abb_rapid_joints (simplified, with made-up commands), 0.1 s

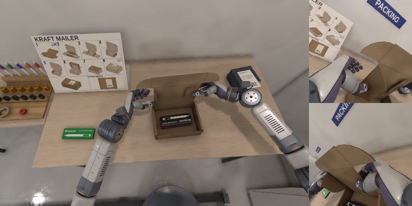R joints 32 37 -37 86 108 -39 15, 601 -91 162, -15 94 -30, 99 15 -1, 1, tips 14 35 124, 21 51 125, 4 51 124, -13 51 121, -28 50 110. L joints 9 25 -17 109 38 -37 66, 585 103 152, 32 -87 -37, -94 -34 -1, 46, tips 15 -16 125, 21 -77 126, 4 -77 125, -13 -78 122, -27 -80 109. Torso joints 724. Base. Camera 253 86 728, 47 -1 -88, -5 -100 -2
T_ROB_R: MoveAbsJ [32.3,36.9,-36.5,85.7,107.9,-39.3,15.2], v10, fine, tool0;
T_ROB_R: g_MoveTo 0.9;
T_ROB_R: Set_thumb [14.4,34.7,123.7];
T_ROB_R: Set_index [20.8,50.6,125.0];
T_ROB_R: Set_middle [4.0,50.5,123.7];
T_ROB_R: Set_ring [-12.8,51.2,121.1];
T_ROB_R: Set_little [-27.9,49.5,109.7];
T_ROB_L: MoveAbsJ [9.4,24.6,-17.2,109.5,38.0,-36.7,65.9], v10, fine, tool0;
T_ROB_L: g_MoveTo 45.8;
T_ROB_L: Set_thumb [15.3,-16.2,124.5];
T_ROB_L: Set_index [21.1,-76.9,125.8];
T_ROB_L: Set_middle [3.8,-77.2,125.1];
T_ROB_L: Set_ring [-12.7,-77.9,121.6];
T_ROB_L: Set_little [-27.0,-80.2,108.8];
Set_torso [723.8];
Set_base [0.0,0.0,0.0];

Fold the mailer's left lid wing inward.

T_ROB_R: MoveAbsJ [32.2,36.7,-36.7,85.6,107.7,-39.3,15.1], v30, fine, tool0;
T_ROB_R: g_MoveTo 0.0;
T_ROB_R: Set_thumb [11.9,47.0,119.6];
T_ROB_R: Set_index [19.8,43.1,121.2];
T_ROB_R: Set_middle [4.8,45.1,120.2];
T_ROB_R: Set_ring [-12.8,50.9,121.0];
T_ROB_R: Set_little [-27.6,50.2,109.6];
T_ROB_L: MoveAbsJ [12.0,28.3,-20.7,107.7,46.8,-34.7,62.2], v150, fine, tool0;
T_ROB_L: g_MoveTo 35.6;
T_ROB_L: Set_thumb [15.3,-21.2,124.5];
T_ROB_L: Set_index [21.1,-70.9,125.8];
T_ROB_L: Set_middle [3.8,-72.2,125.1];
T_ROB_L: Set_ring [-12.7,-72.9,121.6];
T_ROB_L: Set_little [-28.0,-74.2,108.8];
Set_base [0.0,-0.2,0.0];
